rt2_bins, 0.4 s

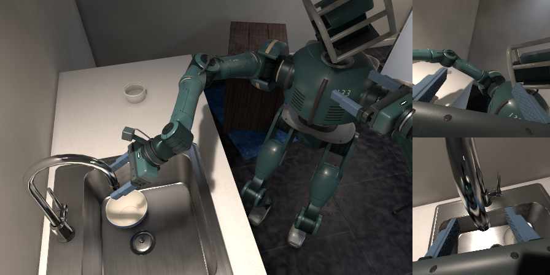R 726 -337 1142, 59 -56 -58, -70 -72 -1, 77. L 342 91 1368, -44 -90 -7, -90 44 3, 110. Camera 986 100 1835, -55 -35 -76, -53 85 0

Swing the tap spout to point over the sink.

0 89 165 149 128 128 128 77 128 128 128 128 128 128 0
